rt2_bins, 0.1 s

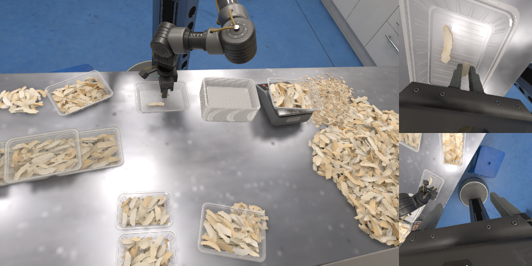R 412 52 418, 0 0 -100, 0 -100 0, 110. L 377 320 18, 0 0 -100, -68 -73 0, 16. Camera 978 745 892, -51 -20 -84, -56 81 16

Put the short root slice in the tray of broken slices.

0 128 128 128 128 128 128 0 128 128 136 128 128 128 218
